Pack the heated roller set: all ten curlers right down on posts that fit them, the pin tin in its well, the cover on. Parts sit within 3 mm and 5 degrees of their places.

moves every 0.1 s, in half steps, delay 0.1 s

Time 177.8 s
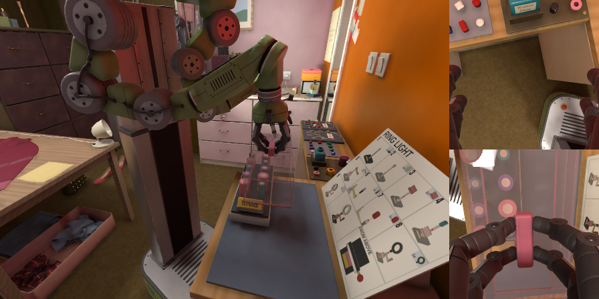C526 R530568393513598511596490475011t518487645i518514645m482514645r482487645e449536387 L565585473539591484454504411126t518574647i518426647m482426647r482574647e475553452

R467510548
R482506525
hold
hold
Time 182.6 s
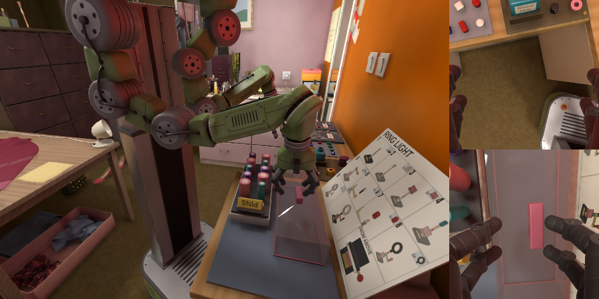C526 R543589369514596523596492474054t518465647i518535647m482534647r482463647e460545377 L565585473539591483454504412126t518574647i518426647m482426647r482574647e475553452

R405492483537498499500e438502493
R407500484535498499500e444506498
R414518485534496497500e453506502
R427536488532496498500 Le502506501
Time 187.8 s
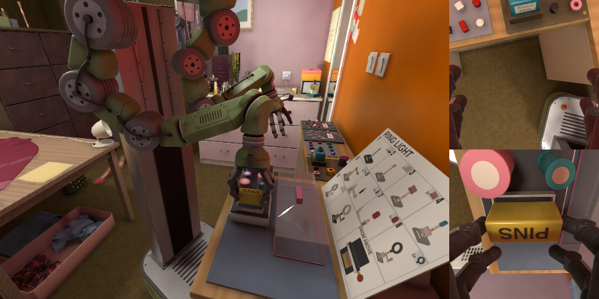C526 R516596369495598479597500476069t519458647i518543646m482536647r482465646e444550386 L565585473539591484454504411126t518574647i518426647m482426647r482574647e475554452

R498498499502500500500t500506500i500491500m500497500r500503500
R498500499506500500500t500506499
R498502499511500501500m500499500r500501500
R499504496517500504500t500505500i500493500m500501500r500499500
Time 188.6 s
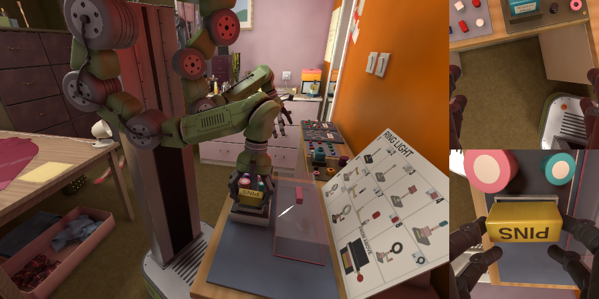C526 R516598368492600494597507476068t519458647i518543647m482535647r482467646e446549384 L565585473539591484454504411126t518574647i518426647m482426647r482574647e475554452

R498506499
R500504498i501494500
R501502498i501493500r500501500
R501500498496500499500t500505500i501492500m500498500r500502500
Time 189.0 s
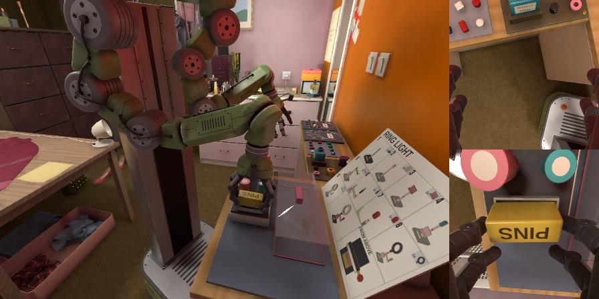C526 R516599367491600498597508477069t519458647i518543647m482536647r482465646e447549383 L565585473539591484454504411126t518574647i518426647m482426647r482574647e475554452

R502498500491500498500i501491500r500503500
R501500504485500498500i501492500r500502500
R498502509481500497500t500506499i501493499
R496502509481500497500i501494499r500499500
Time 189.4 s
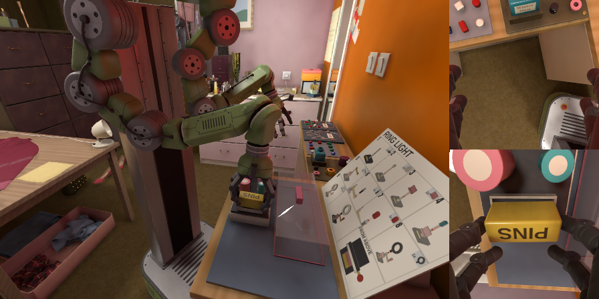C526 R516599367492599491597506476068t519457647i518542647m482534647r482467646e446550384 L565585473539591484454504411126t518574647i518426647m482426647r482574647e475554452

R498504509483500498500t500506499i501494499m500501500
R498508507489500499500t500504500i501494500
R497508503i501494500m500502500r500498500
R498508500i501495500
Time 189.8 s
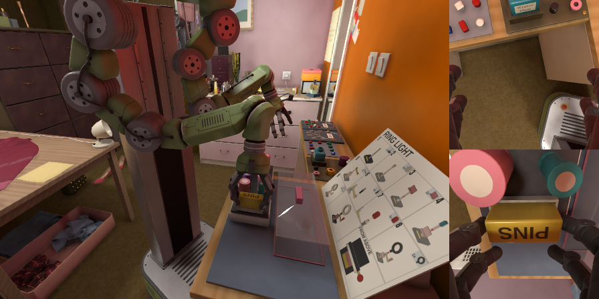C526 R516601368494598479597501476069t519458647i518543647m482535647r482466646e444552386 L565585473539591484454504411126t518574647i518426647m482426647r482574647e475554452

R498506500i501495500
Rt500505500i501492500m500499500r500501500
Rt500506499i501490499m500497499r500503499
Ri501490499
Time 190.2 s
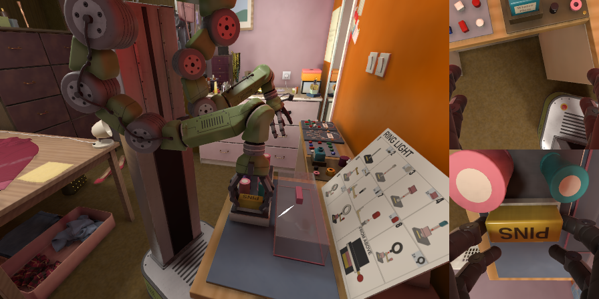C526 R516602368494598479597501476068t519458647i518542647m482534646r482467646e444552386 L565585473539591484454504411126t518574647i518426647m482426647r482574647e475554452

Ri501491499m500499500r500501500
Rt500504500i501494500
Rt500501500i500498500
Rt500499500i500501500m500501500r500499500
Rt500499500i500501500m500502500r500498500
Rt500498500i500502500m500503500r500497500
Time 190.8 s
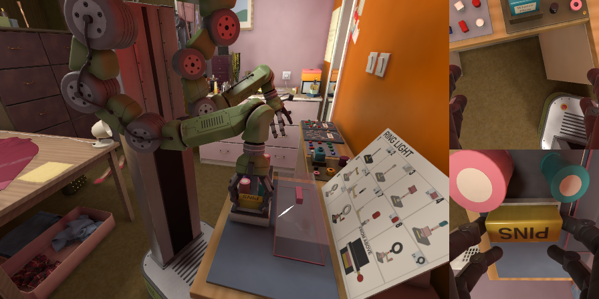C526 R516602368494598479597501476071t519457647i518544647m482534646r482467646e444552386 L565585473539591484454504411126t518574647i518426647m482426647r482574647e475554452

Rt500498500i500503500m500503500r500497500
Rt500495500i500506500m500508500r500492500
Rt500491500i500509500m500514500r500485500
Rt500494500i500506500
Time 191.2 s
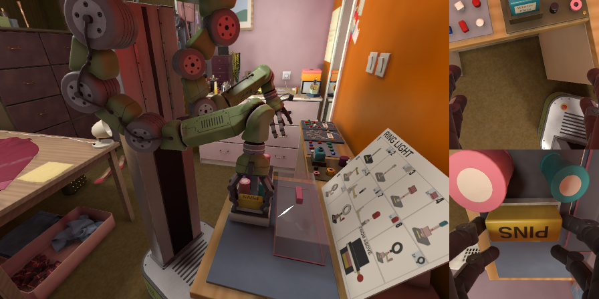C526 R516602369494598479597501476082t519451647i518549647m482543646r482458646e444552386 L565585473539591484454504411126t518574647i518426647m482426647r482574647e475554452

Ri500502499m500508500r500491500
hold
Rt500501500i500499500
R498496500m500501500
R498480500e504498499
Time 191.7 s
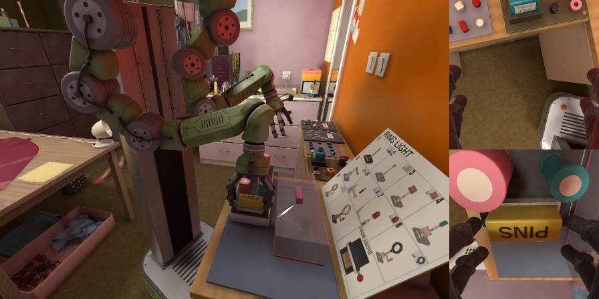C526 R516602369494598479597501476087t519449647i518551646m482550646r482450646e444552386 L565585473539591484454504411126t518574647i518426647m482426647r482574647e475554452

R504460501502500500500t500503500i500497500m500497500r500504500e510492499
R529448501509500496500t500509500i500492500m500491500r500509500
R558446502518502489500t500512500i500488500m500488500r500513500
R583464504523500486500i500488500m500488500r500513500
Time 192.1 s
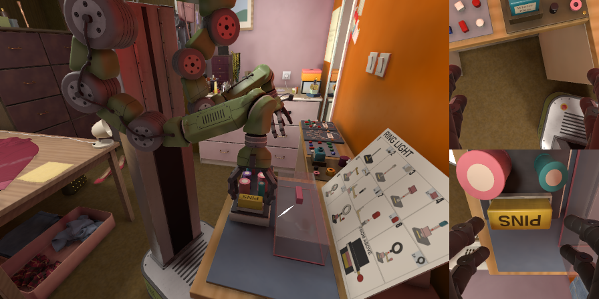C526 R520593369496599484597500476075t519455647i518546647m482545646r482455646e450548385 L565585473539591484454504411126t518574647i518426647m482426647r482574647e475554452

R598484504527500485500t500505500i500488500m500488500r500512500
R604492504527500485500t500506500i500488500m500488500r500512500
R600494505527500485500t500511500i500488500m500488500r500511500
R578494505521500486500t500512500i500495500m500495500r500505500
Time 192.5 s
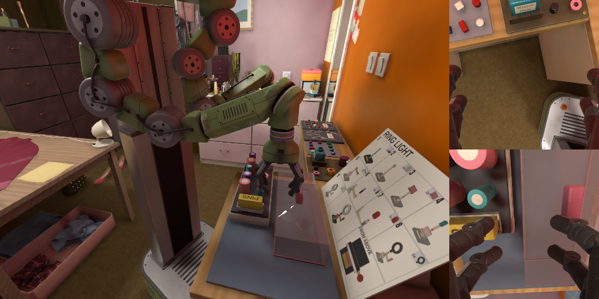C526 R542589370506600503597495475051t519464647i518532647m482531647r482470646e466544380 L565585473539591484454504411126t518574647i518426647m482426647r482574647e475554452

R550496502514500488500t500505500i500495500m500495500r500504500
R523498502t500505500i500496500
Rt500507498i500488497m500489497r500511498
R498498500501500498500t500503500i500498500m500499500r500501500
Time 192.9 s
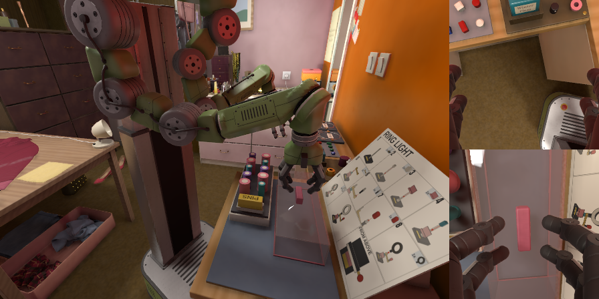C526 R552589371512599512596492474035t519474647i518525647m482525646r482475646e471543379 L565585473539591484454504411126t518574647i518426647m482426647r482574647e475554452

hold
Rr500496501
R498502500
R499518502
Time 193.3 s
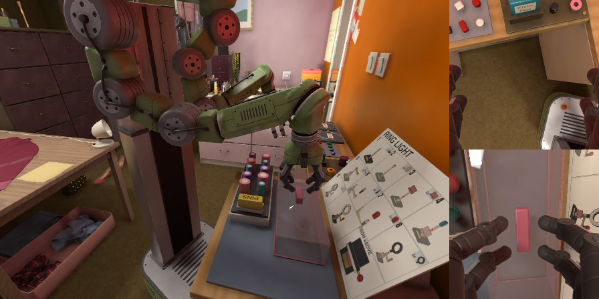C526 R552589371512598513596491474031t519476647i518523647m482524646r482477646e471543378 L565585473539591484454504411126t518574647i518426647m482426647r482574647e475554452

R499532502498498500500
R498536500
R498530500
R498516500
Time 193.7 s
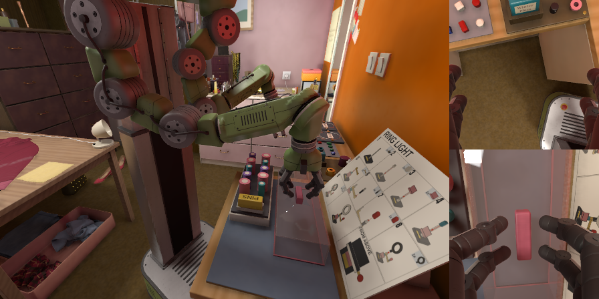C526 R552595371512599512597492475032t519476647i518524647m482524646r482476646e470545379 L565585473539591484454504411126t518574647i518426647m482426647r482574647e475554452

R498504500
hold
Rt500503500i500497500m500498500r500502501
Rt500509500i500491500m500492500r500507501
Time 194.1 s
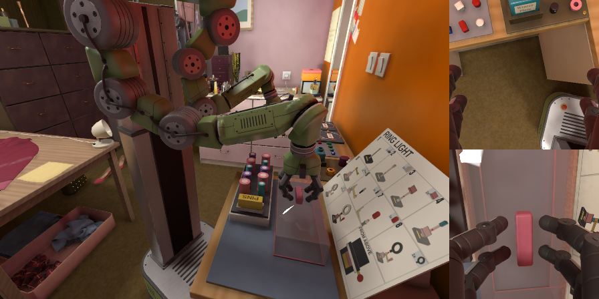C526 R552597371512599512597492475032t519476647i518524647m482524646r482476646e470546379 L565585473539591484454504411126t518574647i518426647m482426647r482574647e475554452

Rt500511500i500489500m500489500r500511501
Rt500508497i500488496m500488496r500512496
Rt500519491i500473487m500473487r500527487
Rt500528484i500462476m500463478r500536478
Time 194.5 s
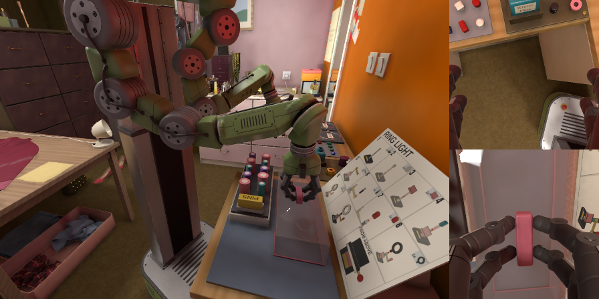C526 R552597371512599512597492475014t519485646i518515646m482515646r482485646e470546379 L565585473539591484454504411126t518574647i518426647m482426647r482574647e475554452

R498494500t500529484i500460474m500462476r500538476
R496478501t500530482i500459472m500461474r500539474
R498456500m500461474
R498428500i500458472e510480498
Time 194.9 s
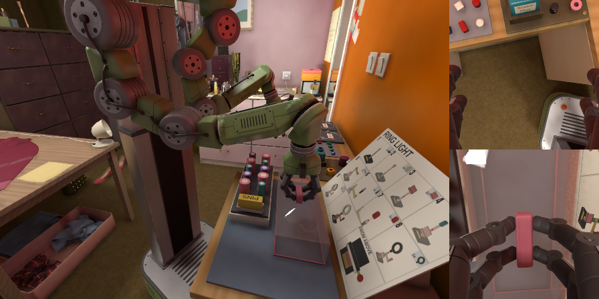C526 R552596371512599512596492475011t519487645i518514645m482514645r482486645e470546379 L565585473539591484454504411126t518574647i518426647m482426647r482574647e475554452

R495404503
R488396511
R477400524
R459422543
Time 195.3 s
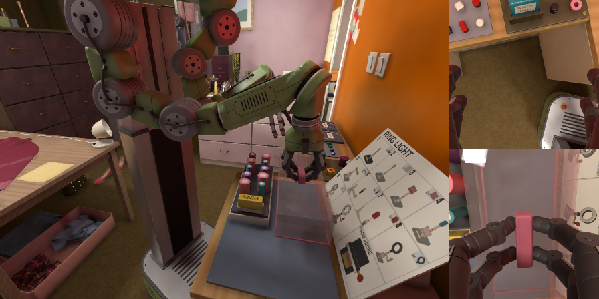C526 R551577372512599512596491475011t519487645i518514645m482514645r482486645e471539379 L565585473539591484454504411126t518574647i518426647m482426647r482574647e475554452

R442450562
R432480573
R429502578
R429516576
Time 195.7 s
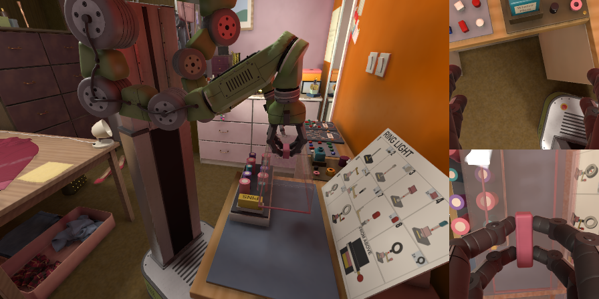C526 R539566387513599512596491475011t519487645i518514645m482514645r482486645e458535385 L565585473539591484454504411126t518574647i518426647m482426647r482574647e475554452

R430518574
R445514559
R463510540
R480506519
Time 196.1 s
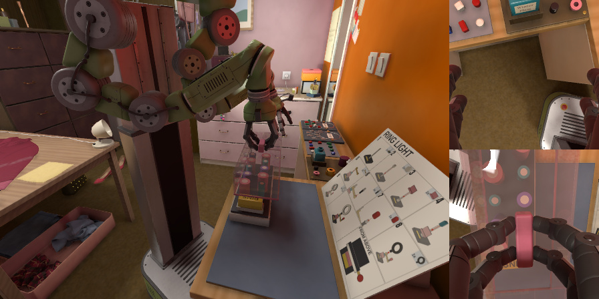C526 R526569401513599512596491475011t519487645i518514645m482514645r482486645e446537388 L565585473539591484454504411126t518574647i518426647m482426647r482574647e475554452

hold
R498500500
hold
R498500500
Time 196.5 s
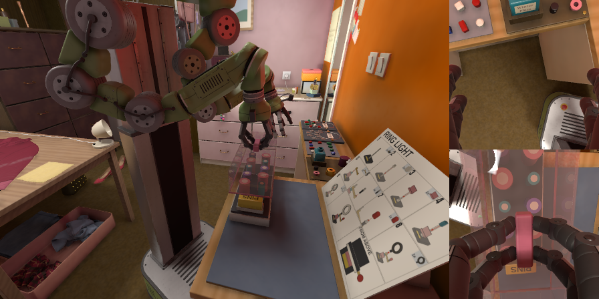C526 R524570402512599512596491475011t519487645i518514645m482514645r482486645e446537388 L565585473539591484454504411126t518574647i518426647m482426647r482574647e475554452

R496512499
R494528500501500498500e489530499 Le500498500
R491550498503500495500
R489562497503500495500
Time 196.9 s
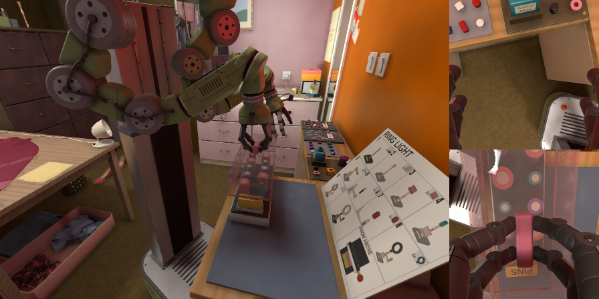C526 R524575402513598513596490475011t519487645i518514645m482514645r482486645e444543387 L565585473539591484454504411126t518574647i518426647m482426647r482574647e475553452

R489554499501500496500
R492538500
R496522501500498498500
R500512502
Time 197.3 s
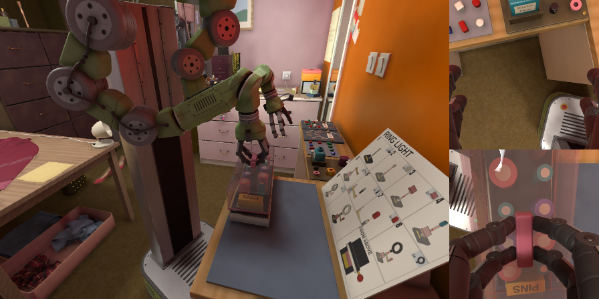C526 R522585402515598514596489475011t519487645i518514645m482514645r482486645e440547387 L565585473539591484454504411126t518574647i518426647m482426647r482574647e475553452

R503504503
R505502503
R507500502500500502500
R507500502
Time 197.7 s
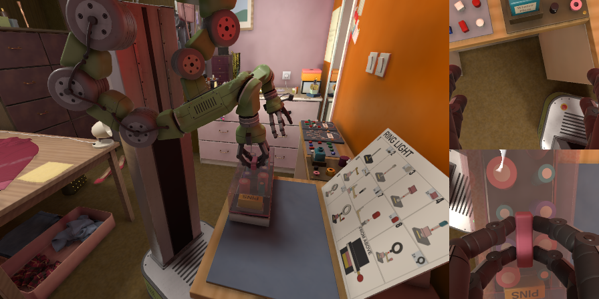C526 R523587402515598514596488476011t519487645i518514645m482514645r482486645e440548387 L565585473539591484454504411126t518574647i518426647m482426647r482574647e475553452

R504500501499500504500
R502502501499500504500
R502504501501500504500
R502506500501500504500
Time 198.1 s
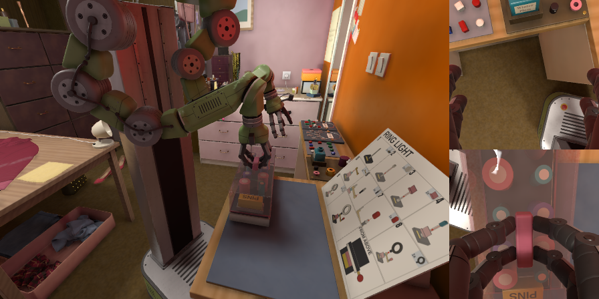C526 R525588403512598513597492476011t519487645i518514645m482513645r482486645e444547387 L565585473539591484454504411126t518574647i518426647m482426647r482574647e475553452

R500504498
R496504499
R496506499
R498504500
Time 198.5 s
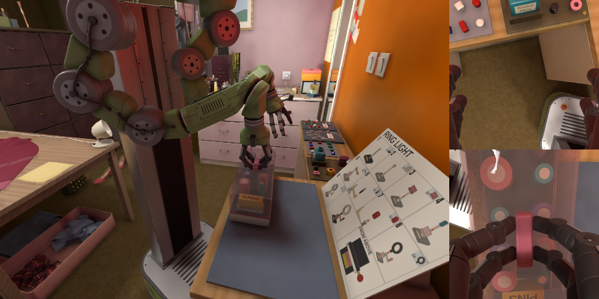C526 R524590402510599514597493476011t519487645i518514645m482513645r482486645e444548387 L565585473539591484454504411126t518574647i518426647m482426647r482574647e475553452

R498502500
hold
hold
R500498500i500458471m500461475r500539476
hold
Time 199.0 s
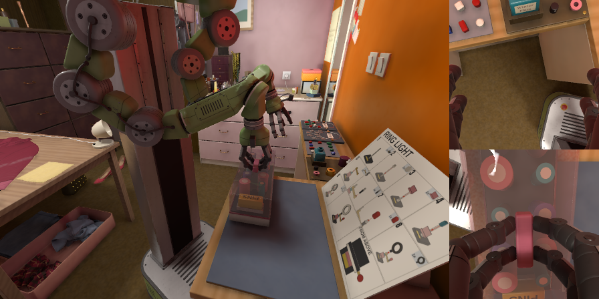C526 R525590403511599513597493476011t519487645i518514645m482514645r482486645e444548387 L565585473539591484454504411126t518574647i518426647m482426647r482574647e475553452

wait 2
R498500500t500527485i500461475m500464478r500536479
Rt500513494i500480491m500482492r500518492
Rt500499500i500499500m500499500r500500501
Rt500499500i500501500m500501500r500499500
Rt500499500i500501500m500501500r500499500
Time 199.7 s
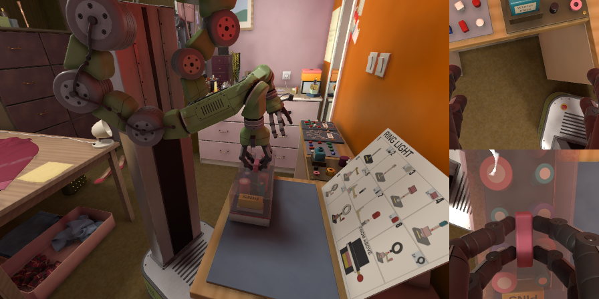C526 R525590403511599513597493476014t519485646i518515646m482515645r482485646e444548387 L565585473539591484454504411126t518574647i518426647m482426647r482574647e475553452

Rt500499500i500501500m500501500r500499500
Rt500497500i500503500m500503500r500497500
Rt500492500i500508500m500508500r500492501
Rr500490501
Rt500495501i500505500m500505501r500488502
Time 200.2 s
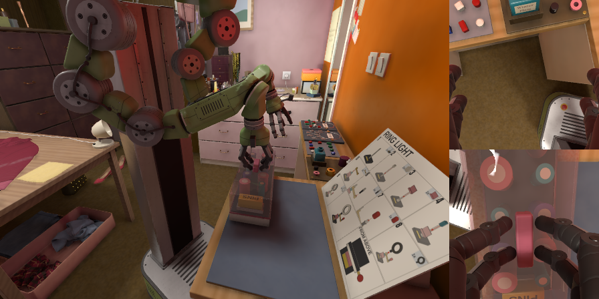C526 R525590403511599513597493476029t519477646i518522646m482522645r482481645e444548387 L565585473539591484454504411126t518574647i518426647m482426647r482574647e475553452

Rr500489502
R498494499t500494501i500506501m500507501r500483502
R496484499t500488500i500512500m500512500r500477501
R491462504t500486500i500514500m500514500r500479500
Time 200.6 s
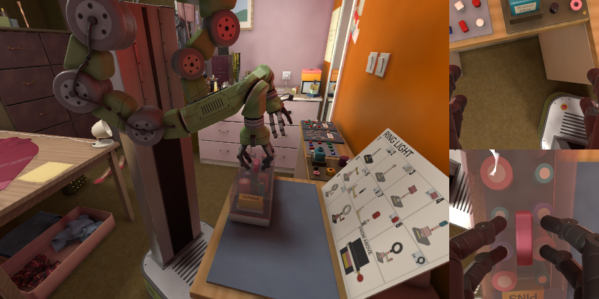C526 R524588402510599514597493476043t519470647i518529647m482529647r482464647e444547387 L565585473539591484454504411126t518574647i518426647m482426647r482574647e475553452

R486440512r500494500
R475436523r500502500
R463444532r500505500
R464458530r500504500
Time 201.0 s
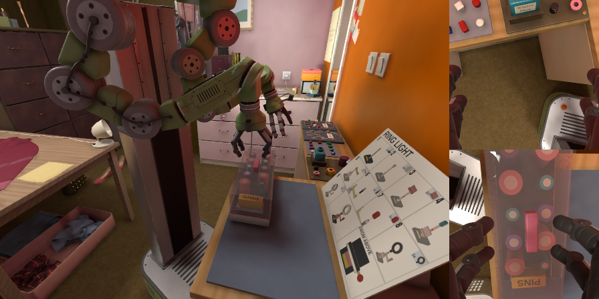C526 R519575407511598513597493476062t519461647i518539646m482539646r482459647e441541388 L565585473539591484454504411126t518574647i518426647m482426647r482574647e475553452

R474472521e490488501
R486484510500500502500e496496501
Re500498502
R500500500
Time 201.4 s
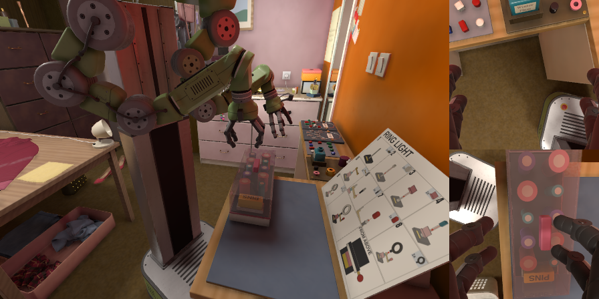C526 R516571410511599513597493476062t519461647i518539646m482539646r482461647e440539388 L565585473539591484454504411126t518574647i518426647m482426647r482574647e475553452

hold
hold
hold
hold
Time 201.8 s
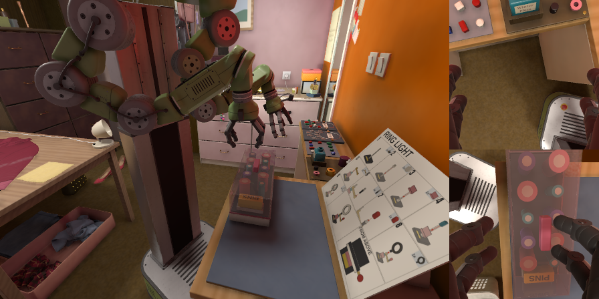C526 R516572410510599513597493476062t519461647i518539646m482539646r482461647e440539388 L565585473539591484454504411126t518574647i518426647m482426647r482574647e475553452

hold
hold
hold
hold
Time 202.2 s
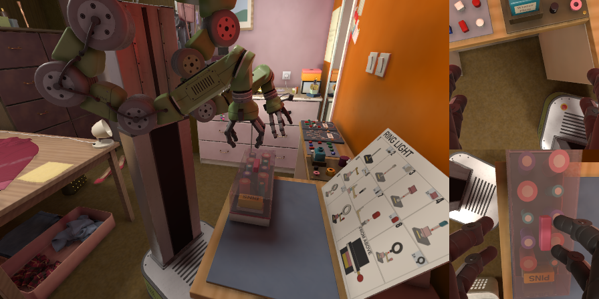C526 R516572410510599514597493476062t519461647i518539646m482539646r482461647e440539388 L565585473539591484454504411126t518574647i518426647m482426647r482574647e475553452

hold
hold
hold
hold
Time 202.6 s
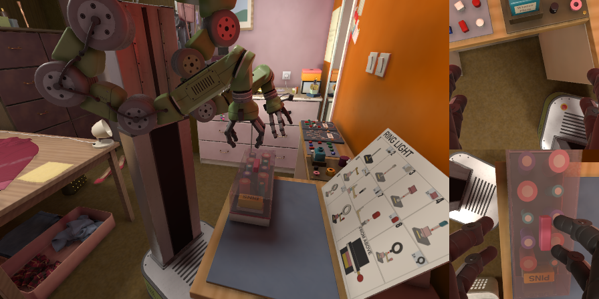C526 R516572410510599514597493476062t519461647i518539646m482539646r482461647e440539388 L565585473539591484454504411126t518574647i518426647m482426647r482574647e475553452

done
